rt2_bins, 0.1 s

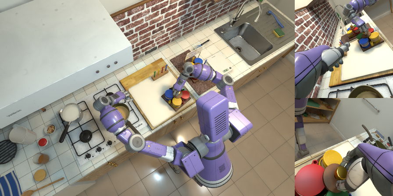R 476 -94 142, 0 1 -100, -38 92 1, 37, tips 15 21 124, 24 73 125, 6 73 126, -10 40 65. L 558 333 299, 0 -10 -100, -31 95 -9, 0, tips 65 -95 80, 23 -80 105, 5 -84 111, -13 -79 106. Base. Camera 96 435 1411, 33 -21 -92, -53 -85 1

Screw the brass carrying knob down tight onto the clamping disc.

0 128 128 128 128 128 128 188 128 128 128 128 128 128 128 127 128 128 128 128 128 128 128 128 128 128 255 128 128 128 128 128 128 128 128 128 128 128 128 128 128 128
